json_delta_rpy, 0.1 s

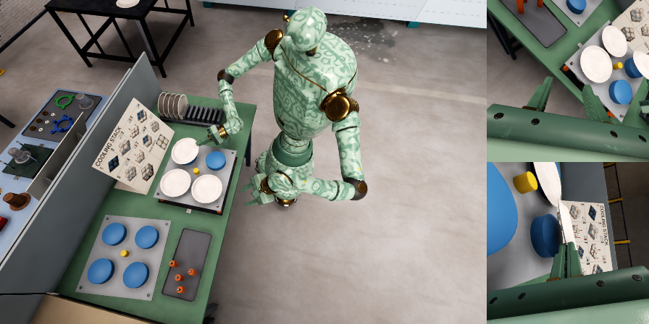R 602 -81 147, 97 -8 -21, 21 -2 98, 1. L 543 320 241, 59 -28 -76, -16 -96 23, 50. Base. Camera 692 614 1127, -21 -44 -87, -88 47 -2

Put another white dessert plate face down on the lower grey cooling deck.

{"right": {"position": {"x": 0.4, "y": 0.0, "z": -0.3}, "grip": 0.00}}
